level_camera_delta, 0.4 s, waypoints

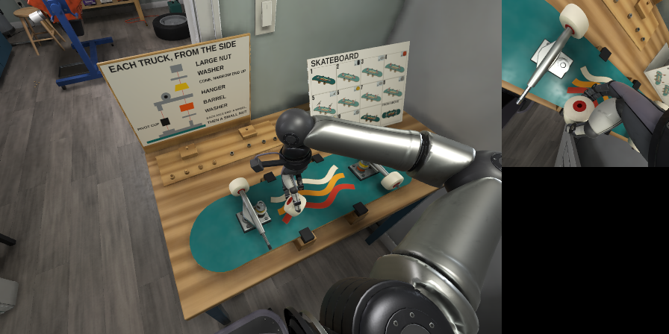R 103 478 266, 21 72 -66, -2 68 73, 48, tips 12 7 104, 20 67 105, 5 68 105, -9 36 47. Base. Head -25 52. Camera 635, 0 79 62, 100 0 0

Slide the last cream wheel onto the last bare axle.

R470500420481554468486t501515499i499493499m500493499r500500500 B500500500
